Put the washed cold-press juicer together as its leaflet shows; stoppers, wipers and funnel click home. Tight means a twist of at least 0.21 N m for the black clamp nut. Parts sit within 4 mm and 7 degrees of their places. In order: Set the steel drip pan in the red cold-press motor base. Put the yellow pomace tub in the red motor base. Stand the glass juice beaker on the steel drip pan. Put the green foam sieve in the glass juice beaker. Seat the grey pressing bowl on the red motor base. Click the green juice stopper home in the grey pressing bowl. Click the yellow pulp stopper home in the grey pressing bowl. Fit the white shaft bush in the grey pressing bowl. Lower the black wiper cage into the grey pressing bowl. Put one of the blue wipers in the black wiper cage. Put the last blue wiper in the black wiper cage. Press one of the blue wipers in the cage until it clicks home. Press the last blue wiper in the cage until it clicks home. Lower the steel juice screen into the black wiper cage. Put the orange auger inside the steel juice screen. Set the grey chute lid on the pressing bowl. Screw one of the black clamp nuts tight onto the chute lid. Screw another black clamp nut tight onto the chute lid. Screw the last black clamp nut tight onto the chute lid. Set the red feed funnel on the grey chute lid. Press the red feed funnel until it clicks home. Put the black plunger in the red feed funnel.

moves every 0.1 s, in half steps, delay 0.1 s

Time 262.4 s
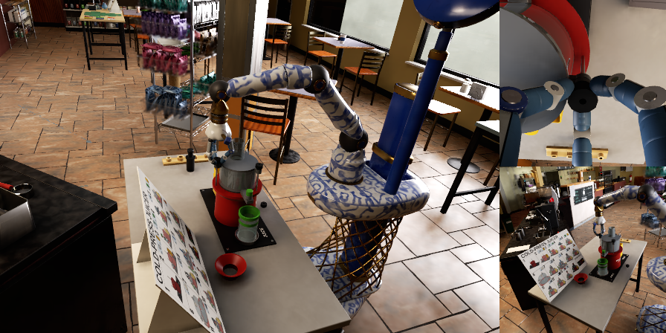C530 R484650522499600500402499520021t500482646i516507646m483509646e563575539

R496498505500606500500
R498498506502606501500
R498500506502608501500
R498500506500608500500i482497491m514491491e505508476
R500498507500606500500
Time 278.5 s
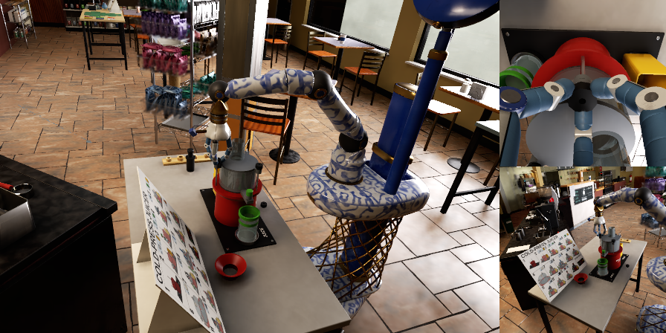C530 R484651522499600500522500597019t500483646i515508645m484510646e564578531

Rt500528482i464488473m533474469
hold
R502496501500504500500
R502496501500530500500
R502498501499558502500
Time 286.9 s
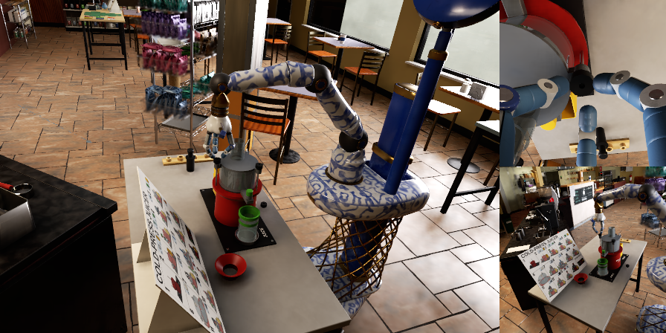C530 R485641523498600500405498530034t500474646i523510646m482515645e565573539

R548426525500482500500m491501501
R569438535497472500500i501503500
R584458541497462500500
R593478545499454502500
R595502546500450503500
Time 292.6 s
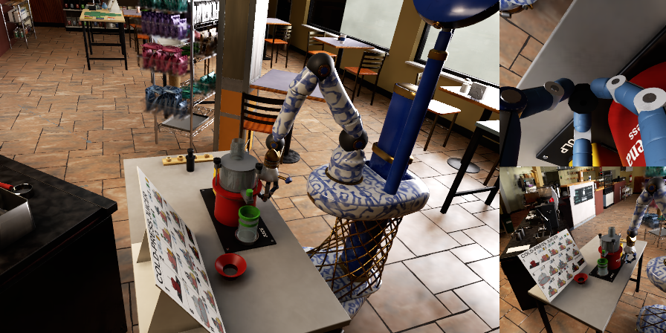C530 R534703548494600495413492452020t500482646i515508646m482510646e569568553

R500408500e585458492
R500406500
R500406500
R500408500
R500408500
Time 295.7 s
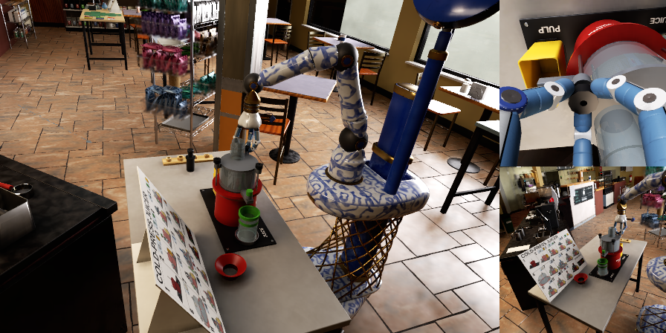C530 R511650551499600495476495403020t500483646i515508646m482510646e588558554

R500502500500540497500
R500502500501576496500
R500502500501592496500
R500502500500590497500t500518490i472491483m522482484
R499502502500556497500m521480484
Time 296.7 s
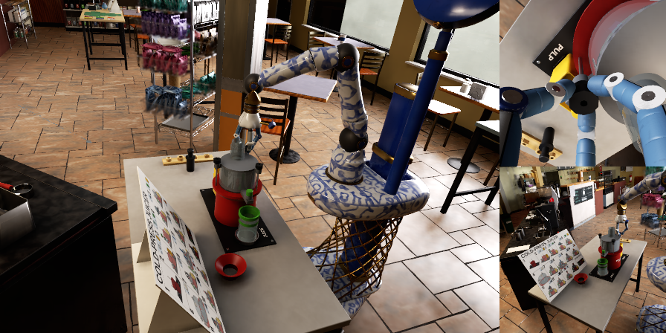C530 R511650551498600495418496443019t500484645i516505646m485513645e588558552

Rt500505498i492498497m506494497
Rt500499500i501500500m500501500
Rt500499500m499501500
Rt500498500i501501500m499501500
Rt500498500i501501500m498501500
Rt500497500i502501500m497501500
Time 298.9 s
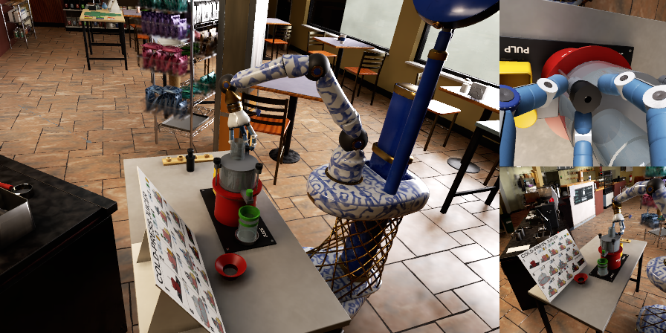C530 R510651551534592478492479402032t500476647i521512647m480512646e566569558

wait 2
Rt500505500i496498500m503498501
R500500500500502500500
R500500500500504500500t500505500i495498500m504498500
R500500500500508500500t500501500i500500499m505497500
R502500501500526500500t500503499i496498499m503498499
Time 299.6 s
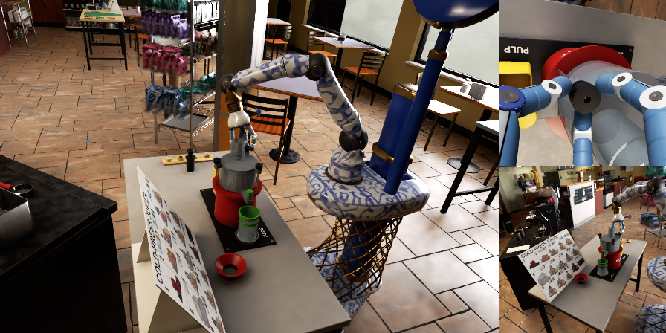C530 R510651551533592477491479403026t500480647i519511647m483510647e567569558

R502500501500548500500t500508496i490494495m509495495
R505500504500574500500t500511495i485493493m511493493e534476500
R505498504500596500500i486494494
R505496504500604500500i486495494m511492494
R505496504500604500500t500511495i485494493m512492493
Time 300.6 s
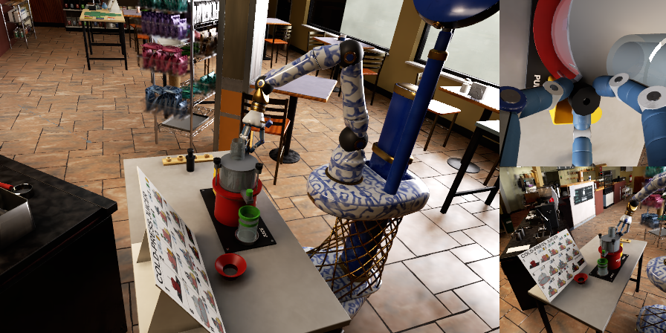C530 R511651551474591468404479518021t500482646i518509646m484508646e599554559

R504496498500590500500
R502496497500586500500
R502496497498582499500
R501496496498580499500
R497496493500584500500i480494491m513491492
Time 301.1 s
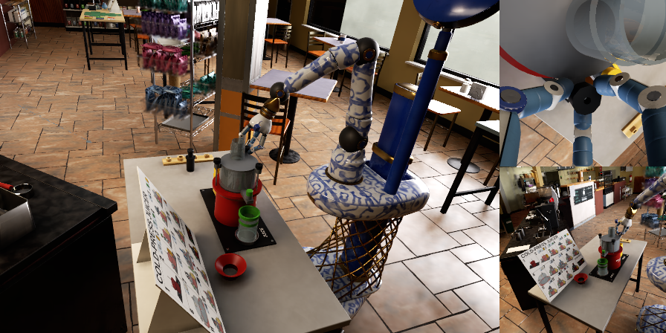C530 R512651551459591494442479578022t500482646i520509647m486509646e607553560

R493496493500590503500i477497490m510490493
R494498495500580503500
R494500498500562500500t500510496i478494490m514488491
R496500502500540500500
R499500504502518501500
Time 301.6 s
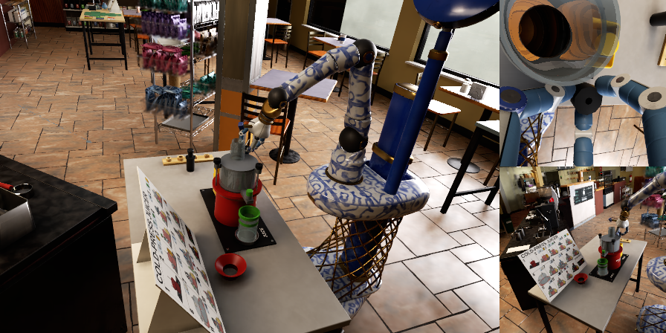C530 R511651550466591521510481598022t500484645i518511647m483510647e601554554

hold
Rt500509496m517490490
hold
Rt500505499i490496496m509495496
R501498506503498500500t500501500i500500501m500500501
R501496506503484500500t500499500i501501500m499500500
R501498508501462498500t500499499i501501499m499501499
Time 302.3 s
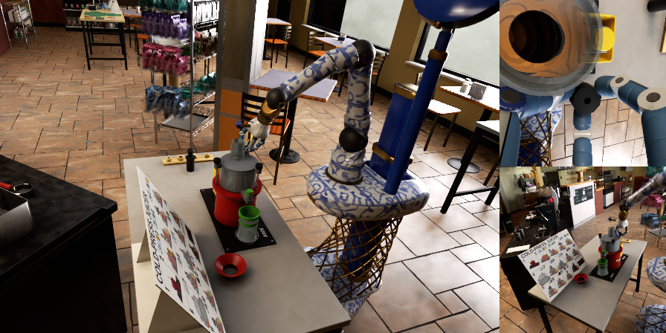C530 R511650550465591522512480597024t500482646i518511648m481510648e602554554

R503500510500440500500t500499499i502501499m499502499
R504500508500424500500t500499499i503502499m499502499
R504500508501418498500t500499499i503502500m498502500
R501502508501418498500
R498502506500418500500
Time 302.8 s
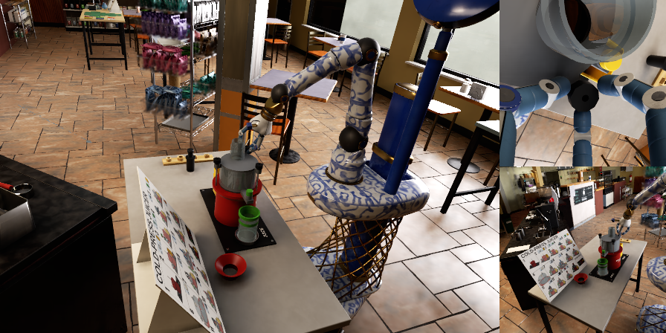C530 R511650551459591502459480589030t500478645i521513647m480511647e607553559

R498500506500414500500
R498500506500408500500t500501500
R494500505500404500500
R492500504499398502500t500500501
R493500503499394502500t500498501i500499500
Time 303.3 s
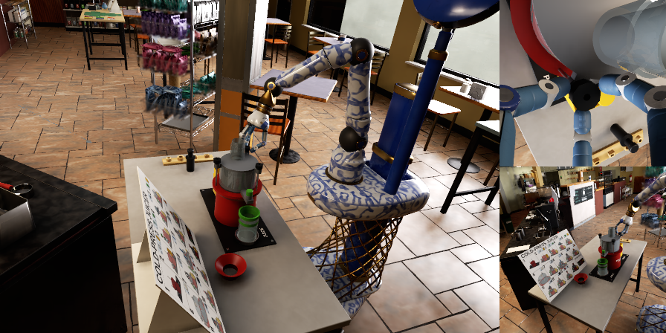C530 R511651552473591470405479521031t500478645i520514647m478512647e596555559

R494500501500392500500
R493502500500392500500
R494502498500394500500e419538493
R494502498500394500500
R495502496500394500500
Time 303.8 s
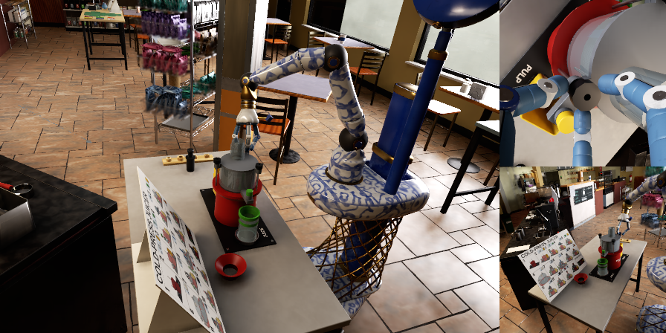C530 R510651552511592461432479430033t500477646i522513647m478512647e574564558

R497502498500404500500
R498500496500428500500t500499501
R500500497500454500500
R498500499500478500500
hold
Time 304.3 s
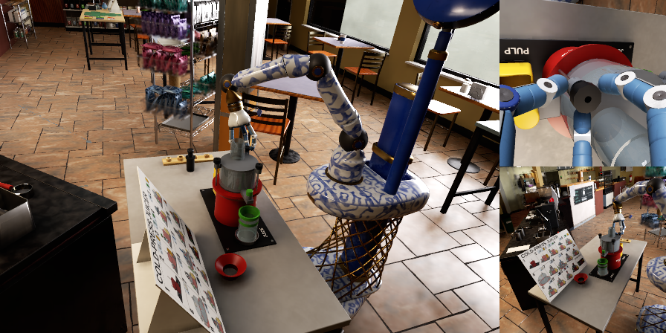C530 R510651551533592477490479403033t500476647i522513647m479512646e567569557

hold
R501502498500504500500t500502500i498499500m501501501
R502502497t500506500i495497500m504498501
R502500497500504500500m504498501
R501500498500508500500t500506500i497499500m504498500
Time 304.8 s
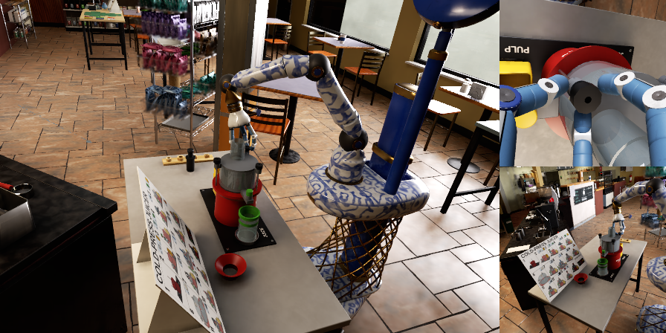C530 R510651551533592478492479403029t500478647i521512647m481511647e566569557

R502500501500526500500t500502499i497499499m502499499
R502500501500548500500t500507497i491495496m508495496
R503500502500574500500t500511495i485492493m513492493
R505500504500596500500t500510495i487493494m511492494
R506498505500604500500t500511495i487493494
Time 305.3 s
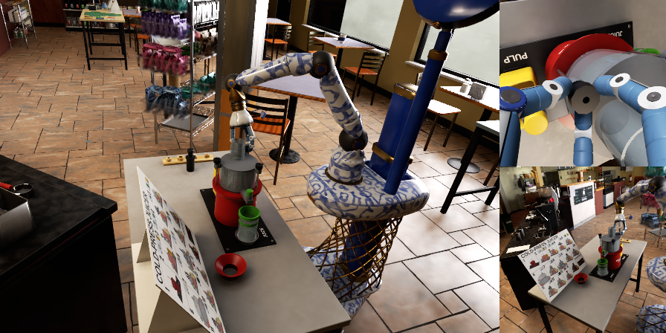C530 R510651551523592467458479412023t500481647i518510647m485510646e571566558

R508496503500606500500t500511495i486492493m512491494
R507496500500606500500t500513494i485491491m513490492
R507498500500606500500i484490491m514490492
R508498499500604500500
R507496497500602500500i485490492m514490492
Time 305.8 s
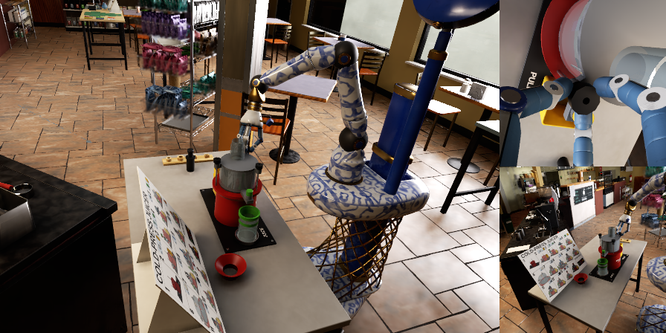C530 R511651551480591464402478498021t500482646i517510646m485509646e595555559

R507496497498598499500
R505496496498592499500
R504496495501586498500
R502496494501580498500
R502496494502578501500m512489492
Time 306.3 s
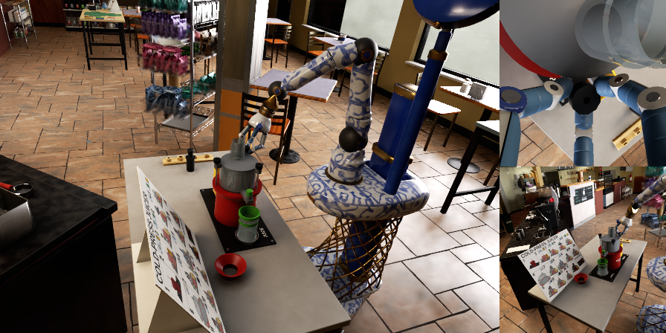C530 R511651551461591488432480570021t500482646i518510647m486510646e606553560

R499496492502582501500
R495496489502586501500i479493490m508487493
R490498493500578503500i476494489m508491495
R490498497500560503500
R492498501502538501500t500509497i478491489m511493494
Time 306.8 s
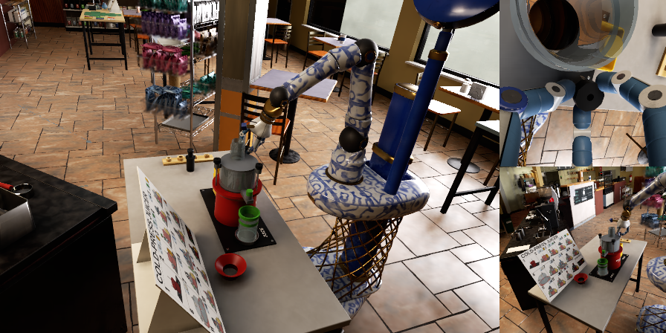C530 R512651550463591517498481598021t500484645i521510648m486507645e604554556

hold
Rm514494493
hold
hold
R494498505t500504498i489494495m507497497
R491496509503492502500t500499500i500499500m500499500
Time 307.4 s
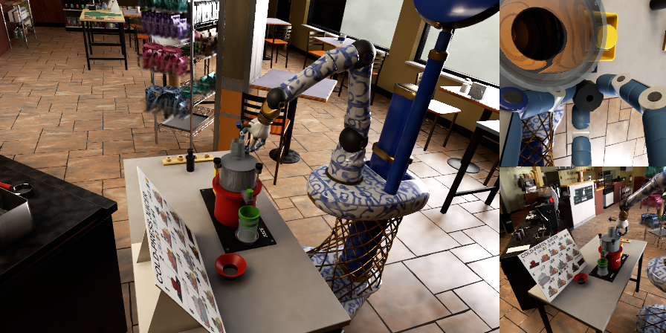C530 R512651549467592522514482597021t500485645i520511648m485507646e601554554

R493496510503472502500i501501500m499500500
R495498511502450501500t500499500i502501500m500501500
R496500509503430500500t500500499i503502500m500503500
R497500510503418500500t500499499i503502500
R499500509502416501500t500498499i503502500m501504499
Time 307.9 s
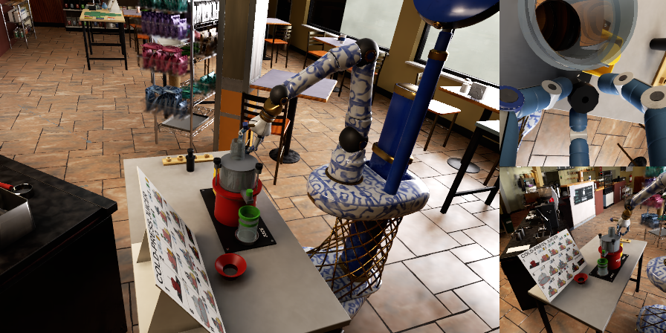C530 R511650551459591504467481592029t500480646i522513648m480508647e606553559

R499500509502416501500i502501500
R497500508502414501500m499501499
R495500506502410501500m499500500
R494500505500404500500t500502499
R494500505500398500500
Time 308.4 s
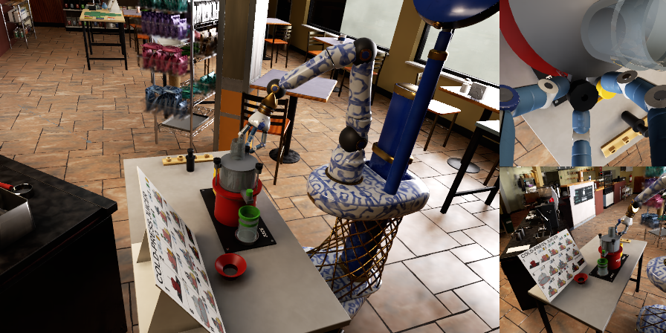C530 R511651551465591478414479547032t500478645i524514648m480510645e604553560

R492500504500394500500
R492500501500392500500e414526490
R491500499500390500500t500502500i504499500
R491502499500390500500i504500500
R493502500500390500500t500502500i502500500
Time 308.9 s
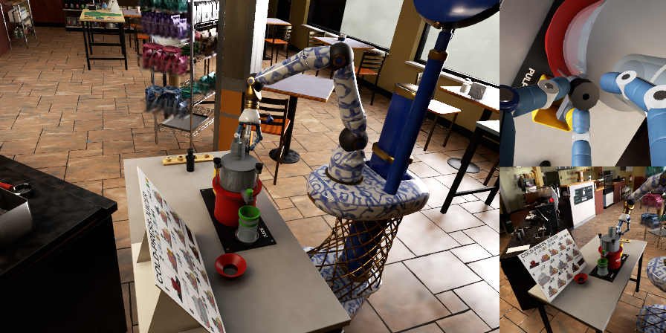C530 R510651552499592460413479455032t500478645i524513648m480510646e585559558

R494502498500390500500i500501500
R494502495500394500500
R495500496500414500500
R498500496501440498500
R501500498501468498500t500499501i499499500
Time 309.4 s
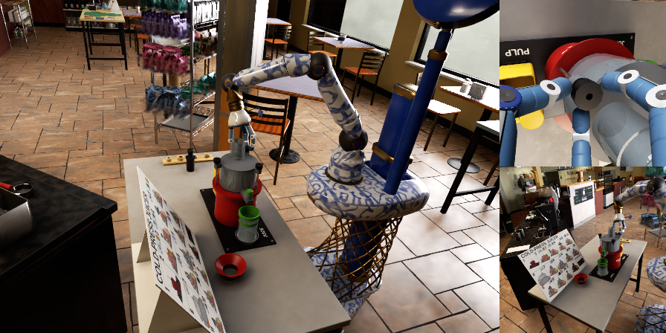C530 R510651551532592477487480403031t500480645i525514648m480510646e567569557

R500500500500488500500t500497501i498499499m499501500
Rt500496501i497499499m499502500
Rt500497501m499502501
Rt500499501i498499500m500502501
R501500498500502500500t500504501i495497500m503499501
R502500497500504500500t500505500m504499501
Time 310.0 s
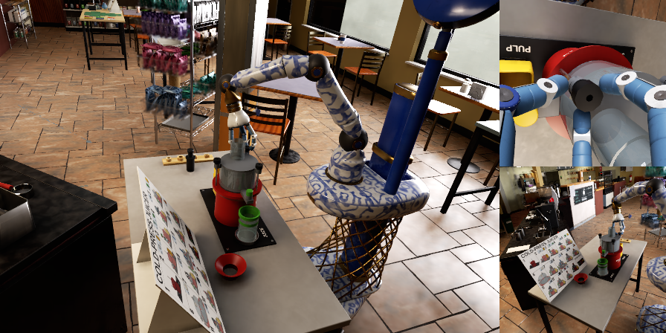C530 R510651552533592479493480402033t500476646i522513647m479511646e566570557

R502500497500504500500t500506500i499500500m504498501
R501500498500506500500t500506500m504498500
R500500500500520500500t500502499i496498499m502499499
R503500500500540500500t500507496i489493495m508495495
R504500501500566500500t500511494i483490492m514492492
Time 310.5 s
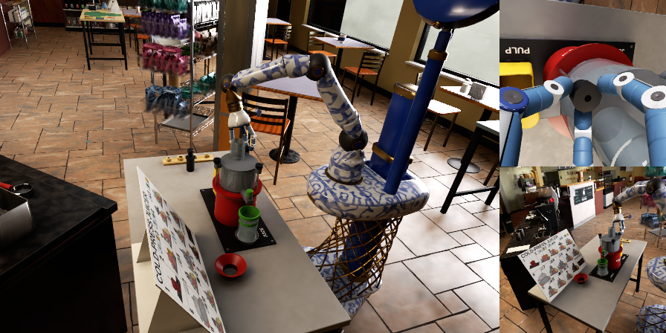C530 R510651551531592476484480403026t500481648i521512647m483510647e567569557

R506500502500590500500t500513494
R508498503500602500500t500511495i487493494m511495495
R507498500498606499500t500512495i486493494m512494495
R506498499499606502500t500513494i485491492m514493493
R507496497500606500500t500514493i484491492m515493492
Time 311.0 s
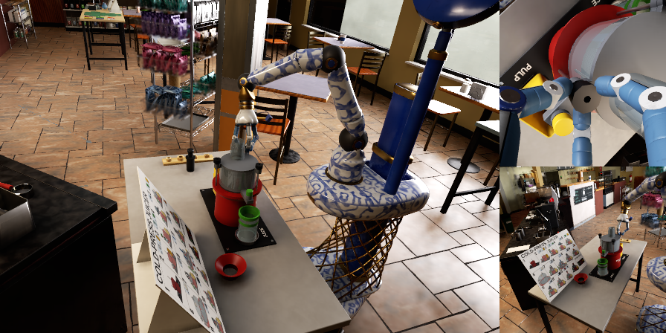C530 R511651551499591460413479455022t500481647i518511647m484508646e585559559

R508496496500606500500
R506498495500604500500i484490492
R504498495500600500500t500513494
R502498494500592500500
R500496493500586500500
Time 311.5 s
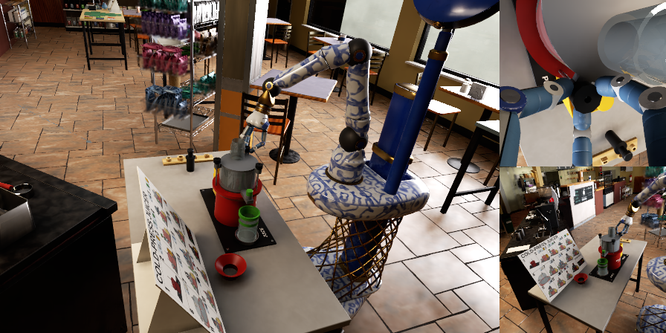C530 R511651551468591475410479539022t500482646i518511647m485508646e602554560

R500496493502582501500
R497496493502578501500
R497498493500580500500
R495498494502584501500
R494498495502582501500i482489490m513491492
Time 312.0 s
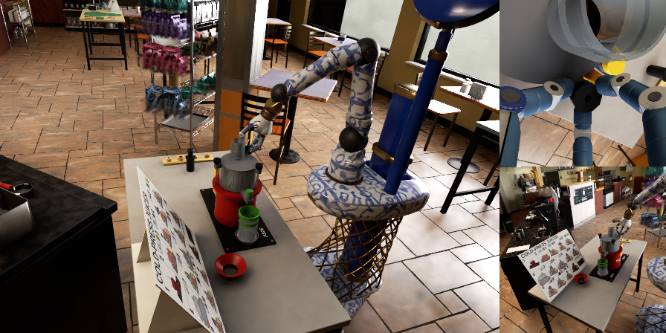C530 R512651550460592507472481594022t500483645i519511647m485509646e605553558

R492498497502566501500
R493500500503544502500
R494500501503522502500
hold
hold
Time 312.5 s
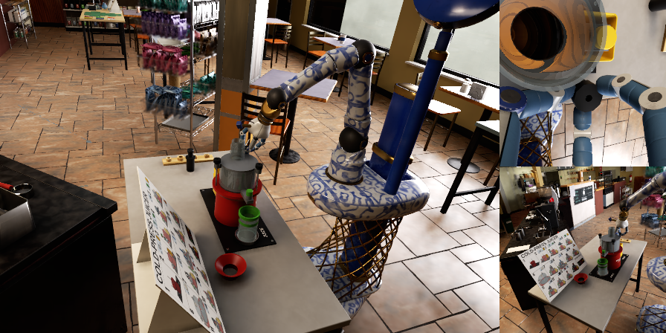C530 R512651550467591523515481597021t500484645i519512647m485508646e601554554

R494498505502498501500t500506498i488492494m509495496
R493496507503492500500t500502500i497498499m502499499
R493496507503472500500t500499500i501500500m500501500
R494498508502450501500t500499499i502501500m500501500
R497498508502430501500t500499499i503501500m501502499
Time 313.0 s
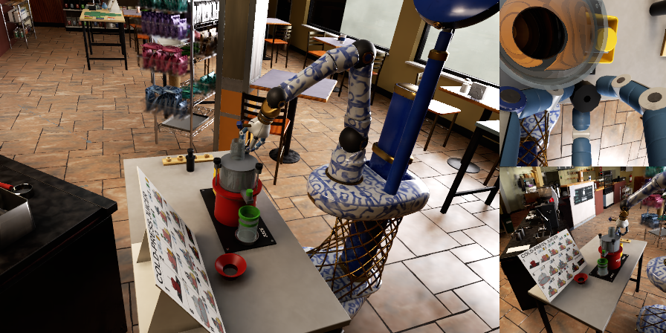C530 R511650550465592520506481598024t500482646i519512648m482508646e602554555

R497498508502418501500t500499499i503502500m501503499
R497498508502416501500t500499500m501503499
R499500509502416501500
R497500508502416501500t500500499
R495500506500410500500t500501499
